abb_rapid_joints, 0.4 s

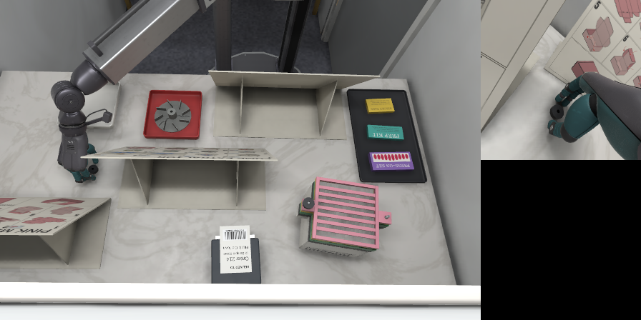R joints 48 79 288 28 -52 -51, 670 -559 16, 0 0 -100, 99 -15 0, 37, tips 15 22 122, 24 73 123, 6 73 123, -8 32 78, -18 33 71. Torso joints 704. Base. Camera 1035 -163 902, -40 4 -92, 4 100 3
MoveAbsJ [47.6,78.9,287.8,28.4,-52.1,-51.0], vmax, fine, tool0;
g_MoveTo 36.7;
Set_thumb [15.2,21.6,122.2];
Set_index [23.7,73.3,122.9];
Set_middle [5.9,73.3,122.5];
Set_ring [-8.4,31.7,78.3];
Set_little [-18.4,32.6,70.6];
Set_torso [703.6];
Set_base [0.0,0.0,0.0];

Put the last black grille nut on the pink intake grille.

g_MoveTo 24.0;
Set_thumb [15.3,29.4,122.2];
Set_index [23.7,66.1,122.9];
Set_middle [5.8,67.1,122.5];
Set_ring [-8.4,31.6,78.0];
Set_little [-18.1,32.8,71.1];
